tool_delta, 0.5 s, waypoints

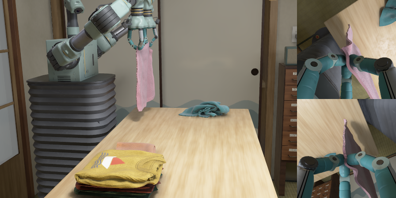R -49 101 1708, 1 100 9, -34 -8 94, 1, tips 0 -10 142, 8 3 142, -7 1 142. L -6 100 1940, 2 100 8, 98 0 -19, 2, tips 0 11 144, 7 -4 143, -7 -4 142. Base. Camera 1290, -1 20 98, 100 3 0

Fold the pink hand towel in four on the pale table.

R501499500501501500503t500513492i481490485m521492486 L500500500500500500508t500483490i478512483m521512484 B497424502
